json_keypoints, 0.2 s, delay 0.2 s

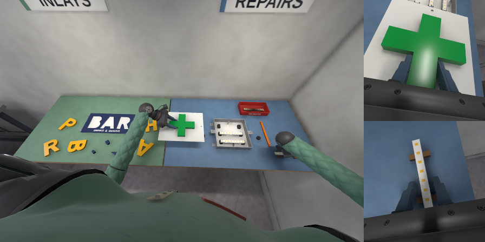R 598 -557 40, 10 -52 -85, -98 -19 0, 36. L 606 170 124, 14 -75 -64, -98 -18 0, 48. Base. Camera 130 12 859, 56 13 -82, 22 -98 0
{"right": {"points": [586.2, -494.9, 141.7, 625.3, -552.3, 39.9, 570.5, -562.7, 40.0]}, "left": {"points": [589.4, 259.9, 201.0, 572.8, 163.6, 123.6, 639.2, 175.9, 123.6]}, "base": [0.0, 0.0, 0.000]}

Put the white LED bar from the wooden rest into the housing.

{"right": {"points": [587.2, -494.9, 129.7, 626.3, -552.2, 27.9, 571.5, -562.5, 27.9]}, "left": {"points": [589.3, 260.6, 201.1, 578.8, 164.8, 124.4, 633.2, 174.9, 124.4]}, "base": [0.1, 0.2, 0.000]}
